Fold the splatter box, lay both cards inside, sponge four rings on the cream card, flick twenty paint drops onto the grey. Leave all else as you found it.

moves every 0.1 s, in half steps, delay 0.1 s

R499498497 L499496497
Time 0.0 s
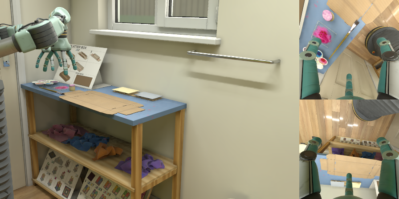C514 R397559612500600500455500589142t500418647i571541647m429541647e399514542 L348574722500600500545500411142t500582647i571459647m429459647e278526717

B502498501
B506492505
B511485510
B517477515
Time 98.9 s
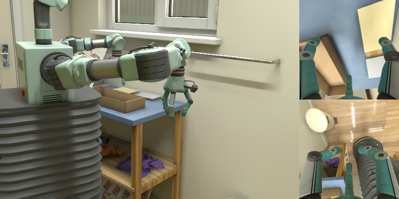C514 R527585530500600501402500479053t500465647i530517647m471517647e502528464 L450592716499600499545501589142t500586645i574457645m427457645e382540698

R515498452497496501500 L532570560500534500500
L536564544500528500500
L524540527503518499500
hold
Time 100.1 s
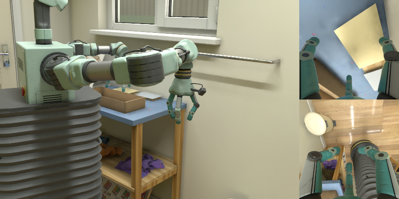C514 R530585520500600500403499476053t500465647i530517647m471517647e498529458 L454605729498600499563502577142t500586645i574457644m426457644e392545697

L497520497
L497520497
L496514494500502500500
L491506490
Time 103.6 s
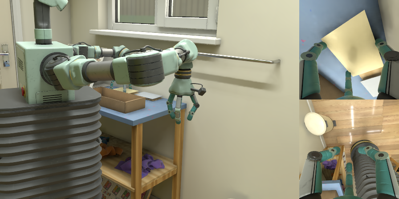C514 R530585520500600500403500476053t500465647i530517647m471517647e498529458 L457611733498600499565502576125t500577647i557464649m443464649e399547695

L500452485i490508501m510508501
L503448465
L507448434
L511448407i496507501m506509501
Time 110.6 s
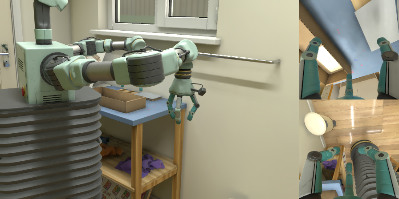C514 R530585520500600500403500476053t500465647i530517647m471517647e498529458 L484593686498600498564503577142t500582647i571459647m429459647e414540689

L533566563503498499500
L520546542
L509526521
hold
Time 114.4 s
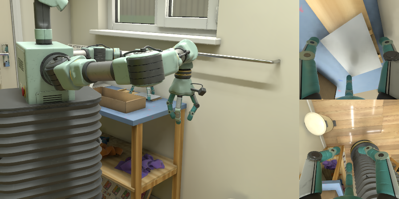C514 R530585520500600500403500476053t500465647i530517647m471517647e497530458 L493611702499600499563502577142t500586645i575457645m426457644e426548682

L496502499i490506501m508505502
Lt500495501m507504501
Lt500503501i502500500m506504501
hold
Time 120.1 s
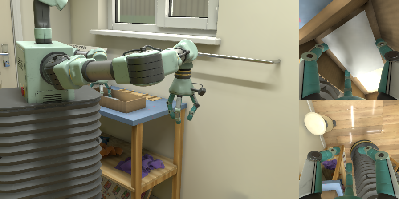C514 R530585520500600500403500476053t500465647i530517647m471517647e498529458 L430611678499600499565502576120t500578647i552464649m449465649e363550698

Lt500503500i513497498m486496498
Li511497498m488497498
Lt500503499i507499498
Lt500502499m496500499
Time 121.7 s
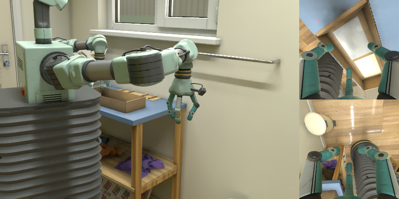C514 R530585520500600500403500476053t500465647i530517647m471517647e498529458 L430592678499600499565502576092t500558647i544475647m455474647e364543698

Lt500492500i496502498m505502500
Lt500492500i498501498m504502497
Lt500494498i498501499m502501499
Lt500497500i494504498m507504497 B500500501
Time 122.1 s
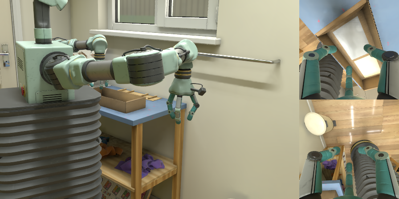C514 R530585520500600500403500476053t500465647i530517647m471517647e498529458 L430592678499600499565502576073t500548647i537479645m463478645e364543698

Lt500497499i499500499m500500499 B501500509
Lt500495500i497501500m502501500 B503501524
Lt500491499i495503499m505503499 B505501540
Lt500497500i499501500m501501500 B507501553
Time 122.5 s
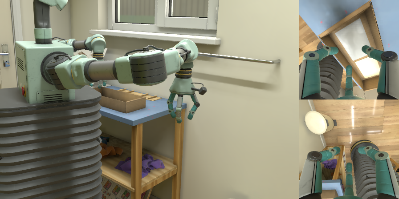C514 R532585524500600500404500473053t500465647i530517647m471517647e501529462 L427592679499600499562502578065t500543646i534480643m466480643e360543698

Lt500496499i496503498m504502498 B508502563
Lt500495499i494504498m506504498 B509503569
B509503572
Lt500504498i506496501m494496501 B509502571
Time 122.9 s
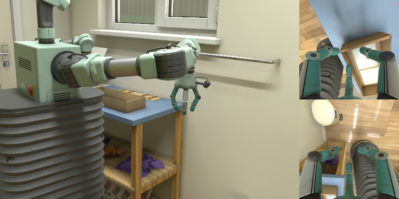C514 R537585553500600500410499456053t500465647i530517647m471517647e518529485 L407592687499600499547502588054t500537645i529483642m471483642e338543693

Lt500506499m491495502 B508502565
B507502556
B506501544
B504500529
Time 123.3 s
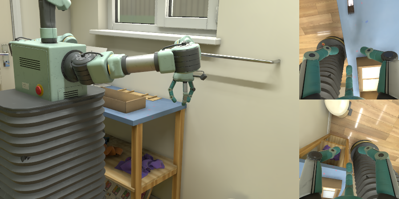C514 R537585583500600499420499440053t500465647i530517647m471517647e532529513 L384592690499600498530502595063t500540643i534480643m466480643e315543682

B502500513
hold
hold
hold
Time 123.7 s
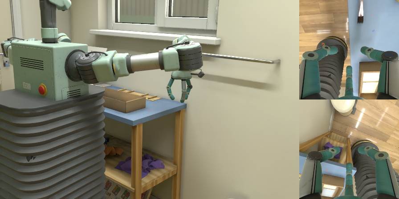C514 R537585592500600499423499436053t500465647i530517647m471517647e535529522 L377592690499600498524502597065t500541643i535480643m465480643e309543679

hold
hold
L498498521
L496498543500498500500
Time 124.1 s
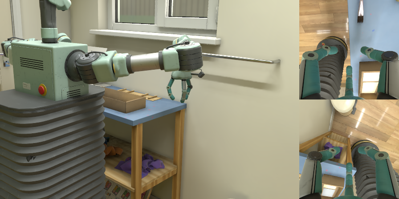C514 R537585592500600499423500436053t500465647i530517647m471517647e535529522 L377592690499600498525502597065t500541643i535480643m465480643e309543679

L496498576
L495500601503496499500
L494500618503496499500
L493500626503494499500
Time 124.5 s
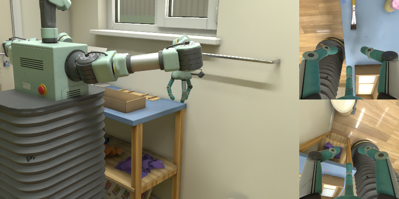C514 R537585592500600499423500436053t500465647i530517647m471517647e535529522 L377592701499600498524502597065t500541643i535480643m465480643e311542680

L493498628
L493498628504494501500
L493496626
L493496622504496500500
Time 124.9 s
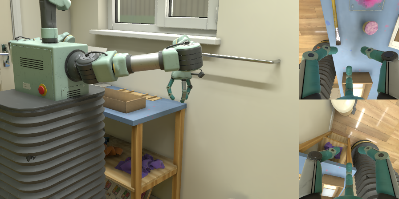C514 R537585592500600499423500436053t500465647i530517647m471517647e535529522 L376592722500600498521502598065t500541643i535480643m465480643e318542684

L493512605503496499500
L494530581
L496548548
L498554521
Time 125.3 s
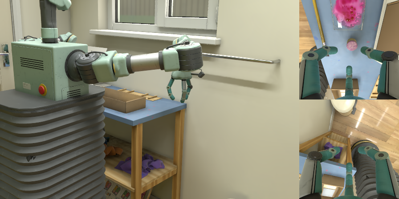C514 R537585592500600499423500436053t500465647i530517647m471517647e535529521 L375594740500600499518501598065t500541643i535480643m465480643e328541688

L501540503
L499522497
hold
hold
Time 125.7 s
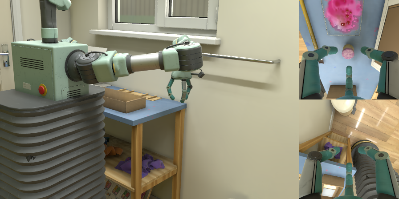C514 R537585592500600499423500436053t500465647i530517647m471517647e535529521 L375602743500600499518501598065t500541643i535480643m465480643e330545689

hold
L500514496t500498497i497502495m504502495
L500532496502498501500t500493493i490506490m510506490
L500546496t500489490i490506491m510506491
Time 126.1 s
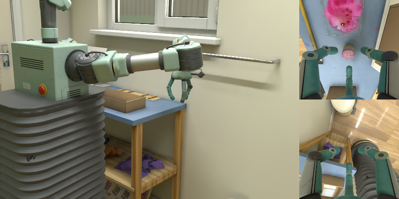C514 R537585592500600499423500436053t500465647i530517647m471517647e535529521 L375603743500600500518500598061t500539642i533481640m467481641e330545688

L500548496t500490492i491505494m509505494
L500534496t500493496i492505498m508504498
Li495503499
Lt500497500i495503500m505503500
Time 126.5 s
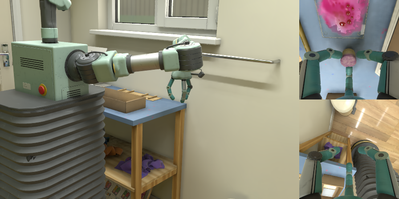C514 R537585592500600499423500436053t500465647i530517647m471517647e535529521 L375611743500600500517500598036t500528633i522487633m478488633e330549688

Lt500495500i496502500m504502500
Lt500497499i499500499m501500499
Lt500496498i497501498m503502498
Lt500496498i495502497m505503497
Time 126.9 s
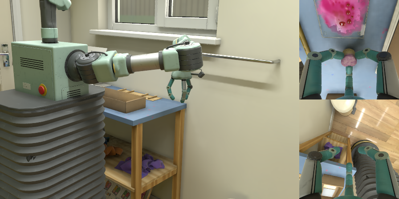C514 R537585592500600499423500436053t500465647i530517647m471517647e535529521 L375611743500600500517500598030t500524633i519489633m481489633e330549688

hold
hold
Lt500497499
Li497502499m504501499
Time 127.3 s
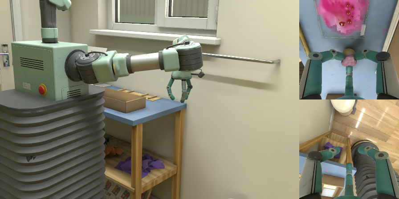C514 R537585592500600499423500436053t500465647i530517647m471517647e535529521 L375611743500600500517500598024t500521632i517490631m483491631e330549688

L499494497
L501478496i497502499m504502499
L501458496t500498500i496502499
L490450503500504500500
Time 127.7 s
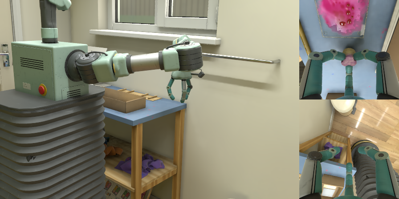C514 R537585592500600499423500436053t500465647i530517647m471517647e535529521 L375609742500600500517500598022t500520632i516491631m485491632e330549688

L474454516500510500500i497501499
L446474533500518500500i498501500m502501500
L425492548500526500500i499500500
L409500557500530500500t500499500m501500500
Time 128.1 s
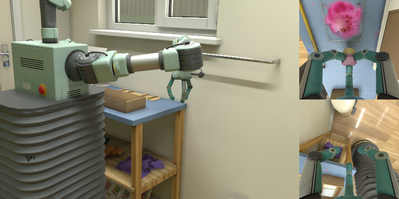C514 R537585592500600499423500436053t500465647i530517647m471517647e535529521 L370603746500600500524500597021t500519632i516491632m484491632e329545688

L407500556500532500500
L424510545500526500500
L444526532502520501500i499500500
L470540516
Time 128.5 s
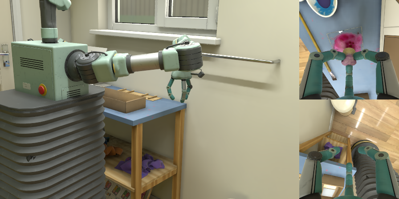C514 R537584592500600499423500436053t500465647i530517647m471517647e535529521 L356605755500600500539500592022t500520633i516491632m484491633e330544689

L488544504
L499532497
hold
Lm501500500
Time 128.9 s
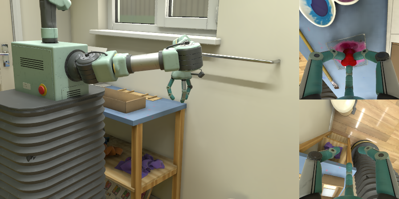C514 R537585592500600499423500436053t500465647i530517647m471517647e535529521 L354611756500600500542500591022t500519632i517490633m484491632e332548689

L501500498
L498480499
L498458499
L512446485500502500500
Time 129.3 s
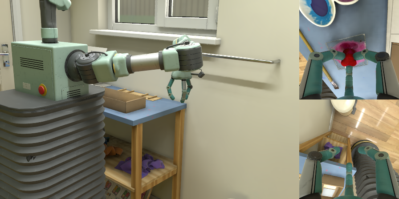C514 R537585592500600499423500436053t500465647i530517647m471517647e535529521 L354610756500600500542500591023t500519632i517490633m484491633e332548689

L532448463500504500500
L560456433500508500500
L582464412500510500500
L599464395500512500500
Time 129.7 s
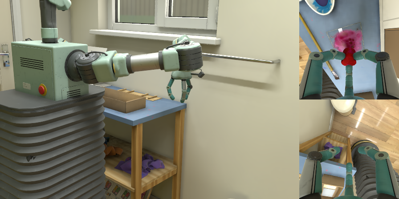C514 R537585592500600499423500436053t500465647i530517647m471517647e535529521 L360602750500600501545500589023t500520633i517490633m483490633e328544688

L607464387498512499500
L610464384498512499500
L610464384498514499500
L611464382498514499500
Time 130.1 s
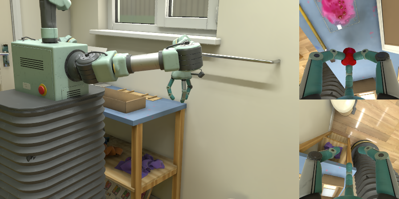C514 R537585592500600499423500436053t500465647i530517647m471517647e535529521 L378597732499600501551499586023t500520633i517490633m483490633e324542686

L610464384498514499500
L610464384498514499500
L610464384498514499500
L610470384498512499500
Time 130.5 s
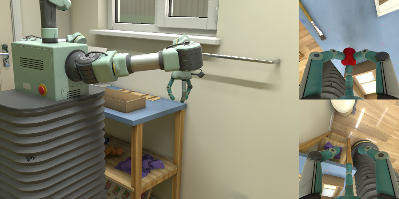C514 R537585592500600499423499436053t500465647i530517647m471517647e535529521 L396591714500600501558500581023t500520633i517490633m483490633e329540688

L611480382498510499500
L611494382498508499500
L611508382500506500500
L611516382
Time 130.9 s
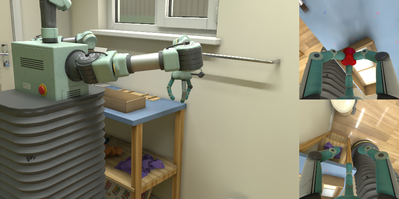C514 R537585592500600499423499436053t500465647i530517647m471517647e535529521 L415589694499600500563500578023t500520633i517490633m483490633e343539691

L610522384500504500500
Re500498504 L611528387e634538492
L613530392
L616534395
